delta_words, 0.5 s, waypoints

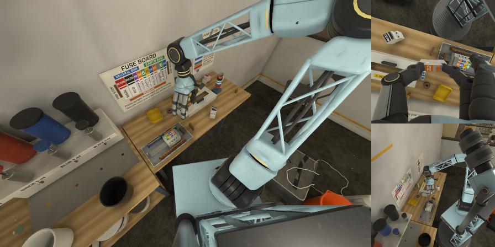R 20 525 478, 15 98 -14, -60 -2 -80, 37, tips 0 -32 175, 30 94 177, 0 29 178, -30 96 176. Camera 757, 0 83 55, 100 0 0

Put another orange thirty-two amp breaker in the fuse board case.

R left 91 up 1 near 87 ccw 44 close 15t500538483i500500500m500444467r500500500
